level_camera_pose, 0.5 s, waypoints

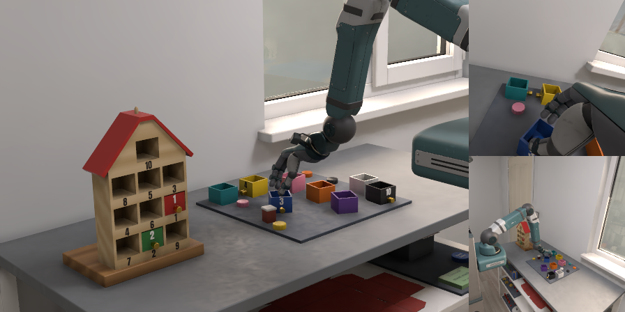R 93 569 1812, -44 90 -4, -27 -10 96, 36, tips 15 21 124, 21 72 125, 4 73 125. Base. Camera 638, -1 26 97, 100 3 0
R523642703456590496473490596036t500500500i500500500m500500500 B500500500

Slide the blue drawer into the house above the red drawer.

R527641702456590497474490596060t500488500i500512500m500511500
